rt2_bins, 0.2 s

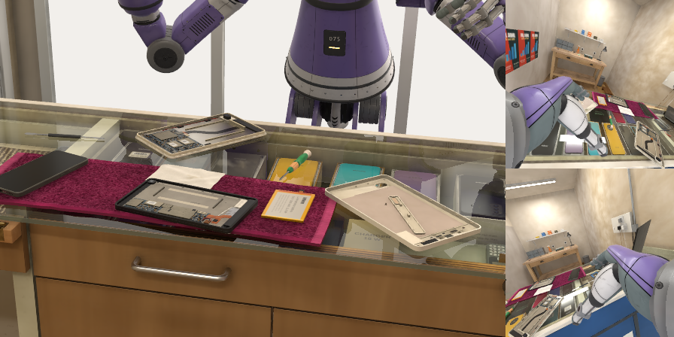R 357 -424 213, 64 53 -56, 75 -60 28, 96, tips 15 -12 123, 21 106 124, 4 106 125, -13 107 122. L 505 243 230, 21 -78 -59, -98 -19 -10, 96, tips 15 12 123, 21 -106 124, 4 -106 125, -13 -107 122. Camera 1964 187 538, -90 -18 -39, -20 98 2

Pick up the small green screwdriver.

0 128 128 128 128 128 128 0 128 128 128 128 128 128 128 128 128 128 128 128 128 128 128 128 128 128 0 128 128 128 128 128 128 128 130 128 128 128 128
